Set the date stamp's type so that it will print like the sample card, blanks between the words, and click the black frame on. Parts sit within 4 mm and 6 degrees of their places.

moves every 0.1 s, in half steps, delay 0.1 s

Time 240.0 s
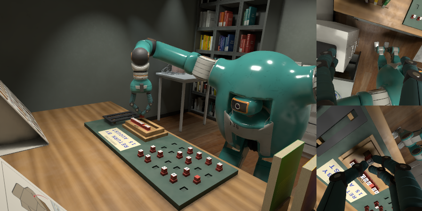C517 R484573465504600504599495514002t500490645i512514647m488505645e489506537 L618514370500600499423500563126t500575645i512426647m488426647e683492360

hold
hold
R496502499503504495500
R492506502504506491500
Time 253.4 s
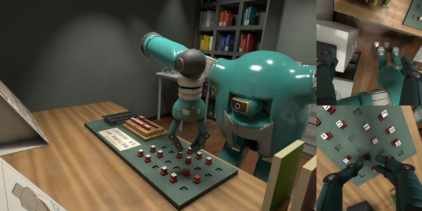C517 R526571378506600504599494513023t500479646i512520647m488519646e498504446 L618514370500600499423500564126t500575645i512426647m488426647e683491360

R530530437
R516534462
R506532486
R501522498
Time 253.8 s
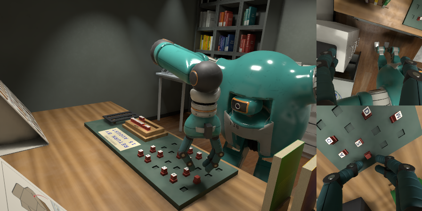C517 R530578369505600504599494513023t500479646i512520647m488519646e505509437 L618514370500600499423500564126t500575645i512426647m488426647e683491360

R500510500
hold
hold
hold
R498518501t500506500i500494500m500496501
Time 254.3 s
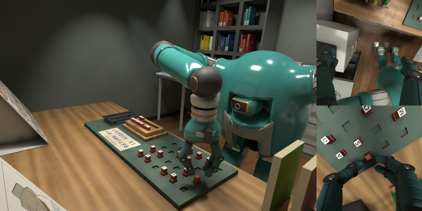C517 R530579369505600504599494513023t500479646i512520647m488519646e505510437 L618514370500600499423500564126t500575645i512426647m488426647e683491360

R496536501
R498532501t500506499i500494499m500496500
R500516500t500506500i500494500m500494500
R500506500t500505500i500495500m500494500
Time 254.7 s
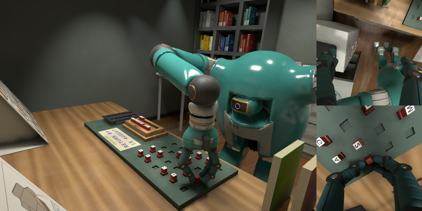C517 R530585369505600504599494513013t500485646i512514647m488515647e504513437 L618514370500600499423500564126t500575645i512426647m488426647e683491360

Rt500501500i500498500m500497500
Rt500502498i500498498m500499498
R500498500t500506497i500495497m500497498
R500490500t500506497
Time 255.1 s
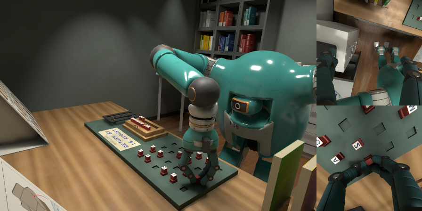C517 R530585369505600504599494513007t500487645i512513647m488511646e504513437 L618514370500600499423500564126t500575645i512426647m488426647e683491360

R500480500
R499462502i500494498
R495448510t500504499e495466512
R483444534e476460534
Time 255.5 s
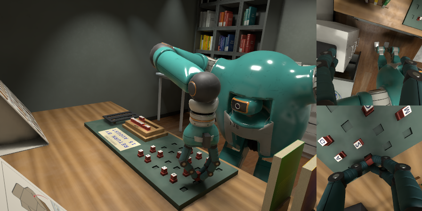C517 R530579370505600503599494514004t500489644i512513646m488509645e504509438 L618514370500600499423500564126t500575645i512426647m488426647e683491360

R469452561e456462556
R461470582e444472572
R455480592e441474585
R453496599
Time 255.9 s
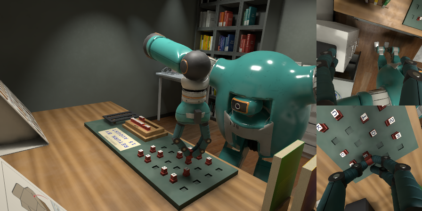C517 R523570384505600503599495514004t500489645i512513646m488509645e493501454 L618514370500600499423500564126t500575645i512426647m488426647e683492360

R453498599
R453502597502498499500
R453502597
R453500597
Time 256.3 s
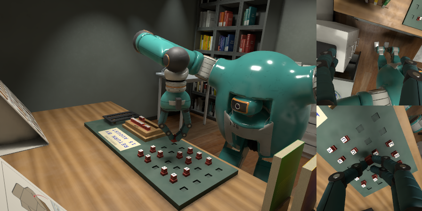C517 R513570406505600503599494514004t500489645i512513646m488509645e483500476 L618514370500600499423500564126t500575645i512426647m488426647e683492360

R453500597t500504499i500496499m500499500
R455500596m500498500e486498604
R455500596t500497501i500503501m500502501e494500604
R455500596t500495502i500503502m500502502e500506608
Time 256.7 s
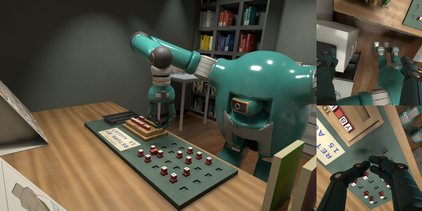C517 R503570427505600503599494514000t500494643i512507645m488508645e480501500 L618514370500600499423500564126t500575645i512426647m488426647e683492360

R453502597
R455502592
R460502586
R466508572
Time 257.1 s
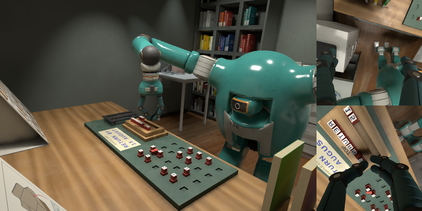C517 R494570448505600503599495514003t500489645i512510647m488510647e483504523 L618514370500600499423500564126t500575645i512426647m488426647e683491360

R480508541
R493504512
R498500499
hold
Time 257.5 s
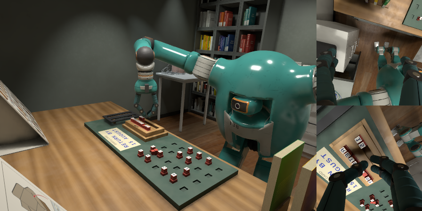C517 R490571456505600503599495514003t500489645i512510647m488510647e485505528 L618514370500600499423500563126t500575645i512426647m488426647e683491360

hold
R502500491500492500500t500496500i500504500m500504500
R503500480499482498500t500490500i500510500m500510500
R506500469499476498500
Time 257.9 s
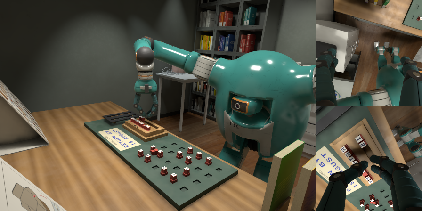C517 R490571455505600504598495519007t500487645i512511647m488512647e484504526 L618514370500600499423500564126t500575645i512426647m488426647e683491360

R507500460498474501500
R507500452498472501500t500497500
R508500448499470498500
R509500445499468498500
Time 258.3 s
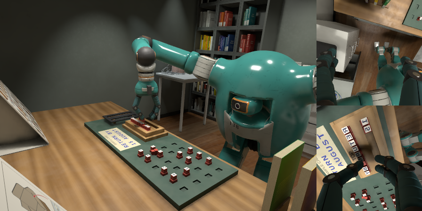C517 R492571446505600504592494538023t500479645i512520647m488520647e481504515 L618514370500600499423500564126t500575645i512426647m488426647e683491360

R509500445498466499500
R510500447498466499500
R510500447498466499500
R509500445498466499500e499496444
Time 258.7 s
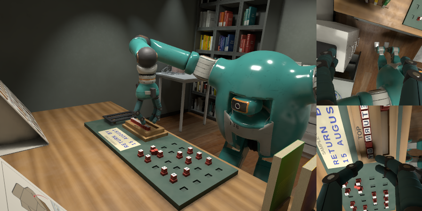C517 R493571434505600504579494561024t500479645i512520647m488520647e479504503 L618514370500600499423500564126t500575645i512426647m488426647e683491360

R509500445498466499500e501494446
R509500445498466499500
R508502448498468499500
R508504448498470499500
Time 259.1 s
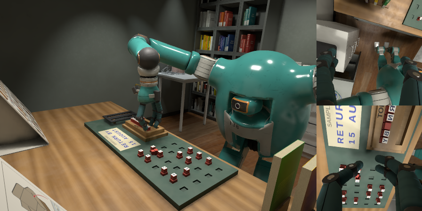C517 R495571421505600504561494579024t500479645i512520647m488520647e479504491 L618514370500600499423500564126t500575645i512426647m488426647e683491360

R509506450498472499500
R507510459500474500500
R504514472500476500500
R502514485498482499500
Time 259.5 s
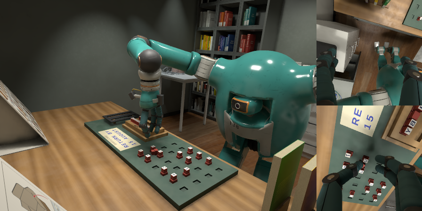C517 R497573411505600505543494590024t500479645i512520647m488520647e480506481 L618514370500600499423500564126t500575645i512426647m488426647e683491360

R500512494498488499500
R499508498
hold
hold
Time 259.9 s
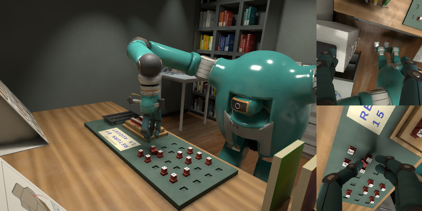C517 R497576410505600504535495593024t500479645i512520647m488520647e480507480 L618514370500600499423500564126t500575645i512426647m488426647e683491360

hold
R501508502500504500500
R501518502500510500500
R501528502500512500500
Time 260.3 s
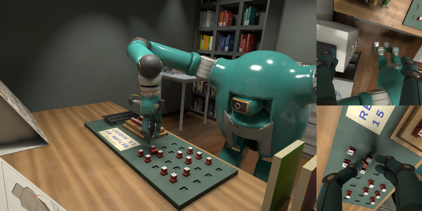C517 R497577410505600504539495592024t500479645i512520647m488520647e480508480 L618514370500600499423500564126t500575645i512426647m488426647e683491360

R501532502500512500500
R501528502500510500500
R501520502
R501514502
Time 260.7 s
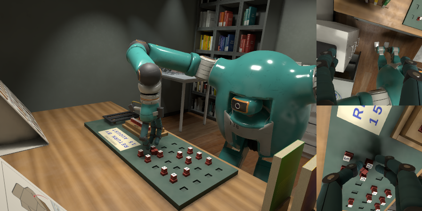C517 R497583411506600503545494589024t500479645i512520647m488520647e479510480 L618514370500600499423500564126t500575645i512426647m488426647e683491360

R501510502
hold
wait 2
Rt500505500i500495500m500494499
hold
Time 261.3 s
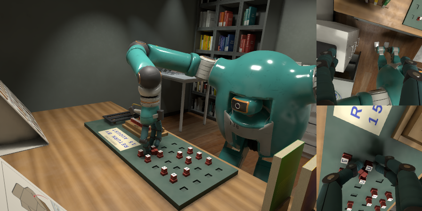C517 R497585411506600503545494589024t500479645i512520647m488520647e479511480 L618514370500600499423500564126t500575645i512426647m488426647e683491360

Ri500495500m500494500
Rt500505500i500495500m500495500
Rt500505500i500495500m500495500
Ri500495500
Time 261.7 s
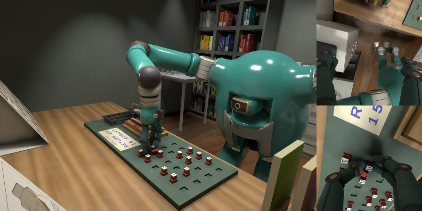C517 R497585411506600503545494589011t500485645i512514647m488513647e479511480 L618514370500600499423500564126t500575645i512426647m488426647e683491360

Rt500502499i500498499m500498499
Rt500504498i500497498m500496498
Rt500505497i500497498m500495497
Rt500505498i500497499m500494498
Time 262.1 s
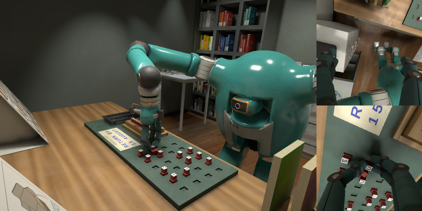C517 R497585411506600503545494589006t500487645i512509645m488512646e479511480 L618514370500600499423500564126t500575645i512426647m488426647e683491360

hold
hold
R500496500
R500492500
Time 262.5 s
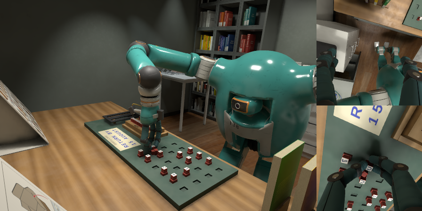C517 R497585411506600503545494589004t500488645i512507645m488512646e479510480 L618514370500600499423500564126t500575645i512426647m488426647e683491360

R500486500
R502482501
R510480507
R522482519e501482516
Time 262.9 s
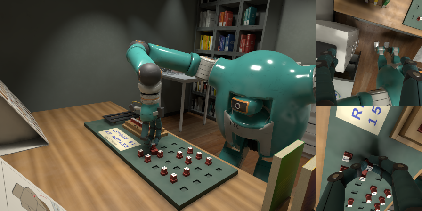C517 R498581411506600503545495589004t500488645i512507645m488512647e479509481 L618514370500600499423500564126t500575645i512426647m488426647e683491360

R536488531
R549494542
R552502543
R543510535
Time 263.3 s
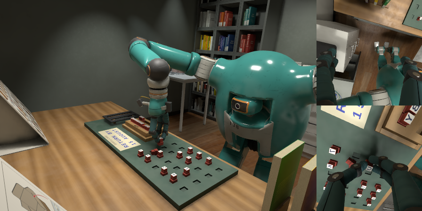C517 R507579419505600503545495589004t500488645i512507645m488512647e479506486 L618514370500600499423500564126t500575645i512426647m488426647e683491360

R527516523
R511518509
R502514501
R500510500
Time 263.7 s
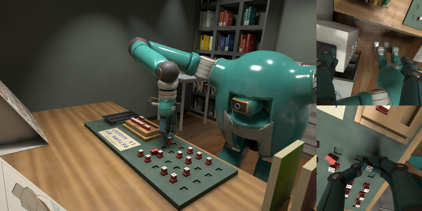C517 R512582423506600503545495589004t500488645i512507645m488512647e478507487 L618514370500600499423500564126t500575645i512426647m488426647e683491360

R500506500
hold
hold
Rt500503499m500495498
Rt500501500m500498500
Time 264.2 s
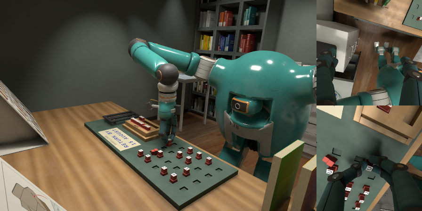C517 R512583422506600503545494589004t500488645i512507645m488512647e478508487 L618514370500600499423500564126t500575645i512426647m488426647e683491360

Rt500499500i500501500m500501500
Rt500498500i500503500m500502500
Rt500497500i500504500m500503500
Rt500496500i500505500m500504500
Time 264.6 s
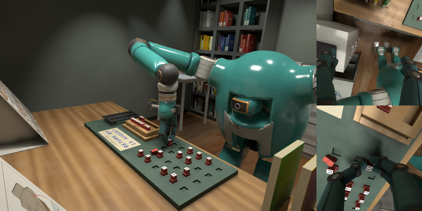C517 R512583422506600503545494589007t500486645i512508645m488513647e478508487 L618514370500600499423500564126t500575645i512426647m488426647e683491360

Rt500493500i500510501m500507500
hold
Ri500508502
Rt500498501i500504501
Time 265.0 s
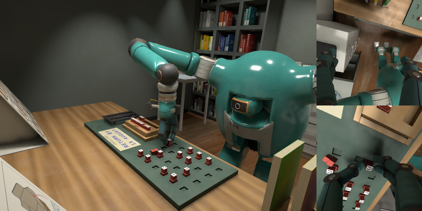C517 R512583422506600503545494589021t500480645i512517646m488520647e478508487 L618514370500600499423500564126t500575645i512426647m488426647e683491360

hold
R500492500i500501500
R500484500t500499500
R500478500
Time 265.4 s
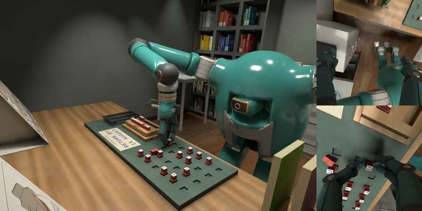C517 R512582422506600503545494589025t500478646i512520646m488521647e478507487 L618514370500600499423500564126t500575645i512426647m488426647e683491360

R500478500
R499484498499492502500
R497490497499482502500e503490497
R496492493500476500500
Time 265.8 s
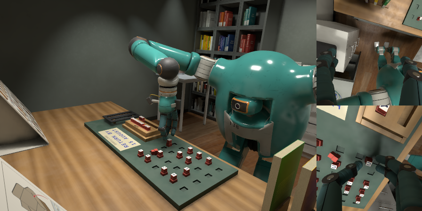C517 R512578422505600503541495591026t500478646i512521646m488521647e479505487 L618514370500600499423500564126t500575645i512426647m488426647e683491360

R492492488500472500500
R487494483498470501500
R483496478498468501500
R483498476498466501500
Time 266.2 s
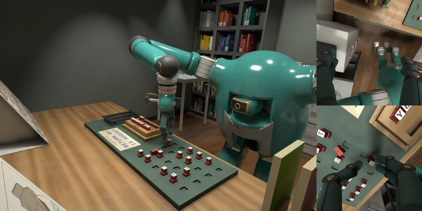C517 R509576419504600503521496598026t500478646i512521646m488521647e479506485 L618514370500600499423500564126t500575645i512426647m488426647e683491360

R482500474498466501500
R482500474498466501500
R483498476498464501500
R483500476498464501500
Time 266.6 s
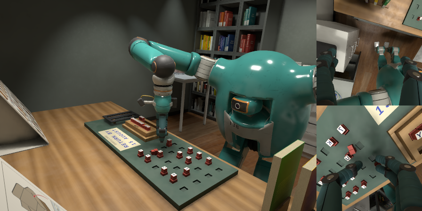C517 R505576414503600503494498600026t500478646i512521646m488521647e479507482 L618514370500600499423500564126t500575645i512426647m488426647e683491360

R483500476498464501500e504500484
R482500474499466502500
R482500474499466502500
R483502476498468501500
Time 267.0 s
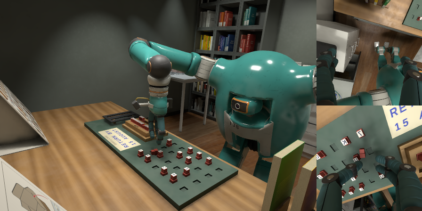C517 R501576408501600502468498595026t500478646i512521646m488521647e480508478 L618514370500600499423500564126t500575645i512426647m488426647e683491360

R484506480498470501500
R489510484498472501500
R493510490498476501500
R496510495498482501500
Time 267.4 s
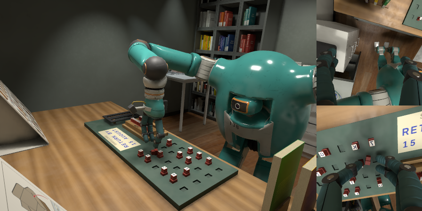C517 R498578404500600501448499585026t500478646i512521646m488521647e480510475 L618514370500600499423500564126t500575645i512426647m488426647e683491360

R500508500498488501500
R501504502500494500500
R500502500500498500500
hold
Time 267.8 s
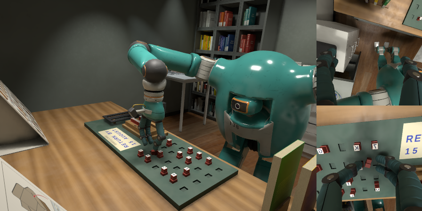C517 R498579404500600500441500581026t500478646i512521646m488521647e480510476 L618514370500600499423500564126t500575645i512426647m488426647e683491360

hold
R500510500500496500500
R500522500500494500500
R502528499500494500500
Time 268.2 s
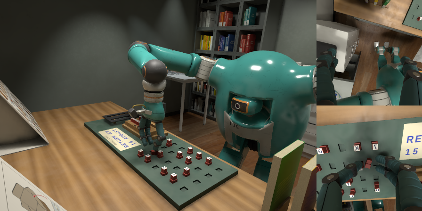C517 R498581404500600500439500580026t500478646i512521646m488521647e480512475 L618514370500600499423500564126t500575645i512426647m488426647e683491360

R502528499500494500500
R500520500
R500512500
hold
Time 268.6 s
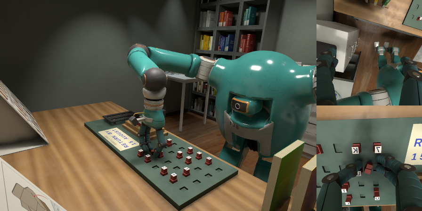C517 R498586404500600500437500578026t500478646i512521646m488521647e480514475 L618514370500600499423500564126t500575645i512426647m488426647e683491360

hold
hold
Rt500505500i500495500m500494500
hold
Rt500505500
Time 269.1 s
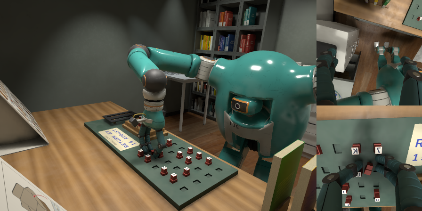C517 R498586404500600500437500578019t500481646i512518647m488517647e480514475 L618514370500600499423500564126t500575645i512426647m488426647e683491360

Rt500505500i500495500m500494500
Rt500505500i500495500m500494500
Rt500505500i500495500
Rt500501500i500499500m500498500
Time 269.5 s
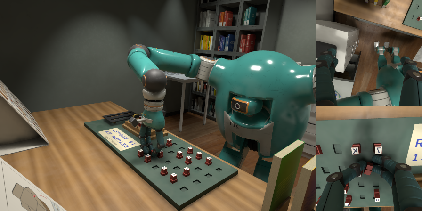C517 R498586404500600500437500578008t500486646i512512647m488511647e480514475 L618514370500600499423500564126t500575645i512426647m488426647e683491360

Rt500504498i500497499m500496498
Rt500507497i500496498m500494497
hold
hold
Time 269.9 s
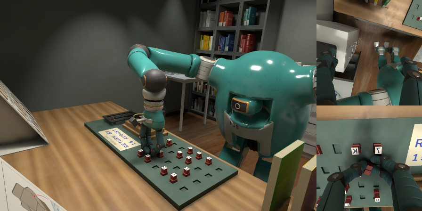C517 R498586404500600500437500578004t500489645i512509645m488511647e480514475 L618514370500600499423500564126t500575645i512426647m488426647e683491360

Rm500494498
R499496498t500504499
R499490498
R500482500
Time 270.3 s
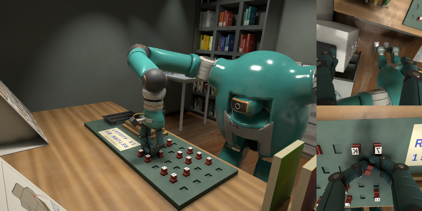C517 R498585404500600500437500578003t500489645i512508645m488511647e480513475 L618514370500600499423500564126t500575645i512426647m488426647e683491360

R500474500e503482503
R500474500
R500480500
R500484500500502500500
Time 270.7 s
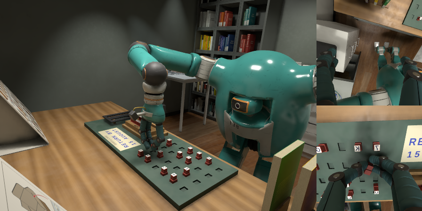C517 R498580404500600500437500578003t500489645i512508645m488511647e480510475 L618514370500600499423500564126t500575645i512426647m488426647e683491360

R500482500500504500500
R501480502500506500500
R501478502500506500500i500499500m500492497
R500478506499504504500
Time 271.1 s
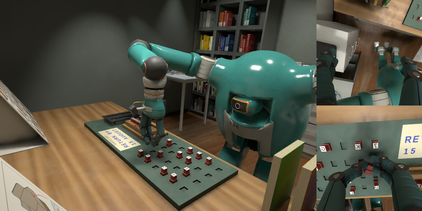C517 R498576404500600500440500580003t500489645i512508645m488511647e480509476 L618514370500600499423500564126t500575645i512426647m488426647e683491360

R501478510498506513500
R502482516494506524500
R504486522493506533500
R503492526493506540500
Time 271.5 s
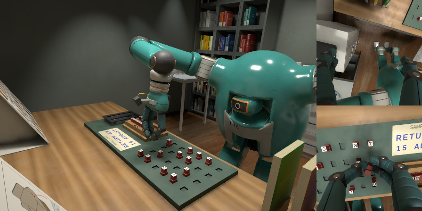C517 R498572407483599497444493582003t500489645i512507645m488511647e481505478 L618514370500600499423500564126t500575645i512426647m488426647e683491360

R504496528492506546500
R504500528491506548500
R505504526490506551500e515484466
R505510526488504551500e516494456
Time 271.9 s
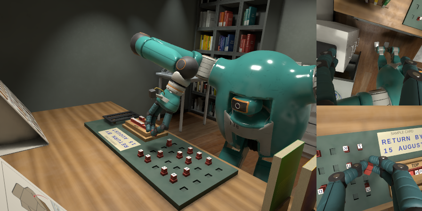C517 R498572413449586493453479586003t500489645i512507645m488511647e483501474 L618514370500600499423500564126t500575645i512426647m488426647e683491360

R505512524488504551500e524504439
R504518520488504551500e534502424
R504522513490502551500e551494409
R505522509491500548500e562496403
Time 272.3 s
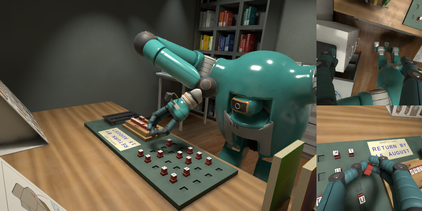C517 R499575418420559488464470589003t500489645i512507645m488511647e490501458 L618514370500600499423500564126t500575645i512426647m488426647e683492360

R504520505492500544500e573502404
R501522504493500540500e575516412
R501520502494500537500e570530424
R502522501495502526500e554530443
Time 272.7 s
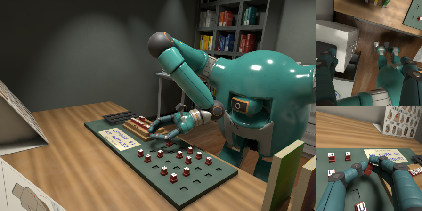C517 R499579419406531485474465590003t500489645i512507645m488511647e506504438 L618514370500600499423500564126t500575645i512426647m488426647e683491360

R502524499e532520468 Le500502500
R500522500e516508485
R501520502e513508488
R500510500500500500500e515500494
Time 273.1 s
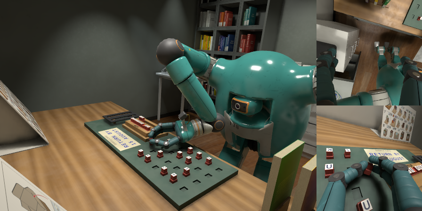C517 R499583419404526485477465591003t500489645i512507645m488511647e511507433 L618514370500600499423500564126t500575645i512426647m488426647e683491360

hold
hold
hold
hold
